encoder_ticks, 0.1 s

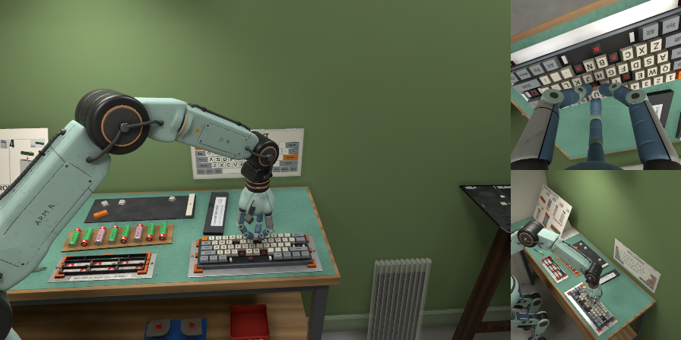R joints 44 37 77 9 59 -102, 409 -404 59, -1 1 -100, 58 81 1, 14, tips 0 -14 146, 12 7 146, -14 8 146. Torso joints 180. Base. Camera -372 -505 716, 86 11 -50, 14 -99 1
2546,2473,2921,2150,2722,882,14,0,-14,146,12,7,146,-14,8,146,180,0,0,2048

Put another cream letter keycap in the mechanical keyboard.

2546,2482,2923,2148,2707,882,0,0,-12,145,9,5,145,-11,6,145,180,0,0,2048
